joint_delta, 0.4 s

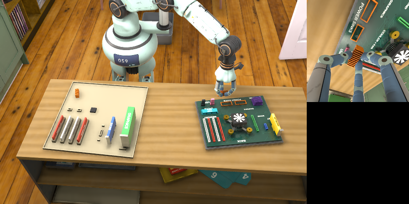R joints -51 55 57 -9 62 47, 441 518 119, 10 0 -99, 99 14 10, 16, tips 0 -23 147, 13 7 146, -8 7 147. Torso joints 320. Base. Camera 1472 325 1176, -67 -9 -74, -9 100 -4

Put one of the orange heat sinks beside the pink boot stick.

R478567448499486506485t500508497i500497500m503493497 B500500500
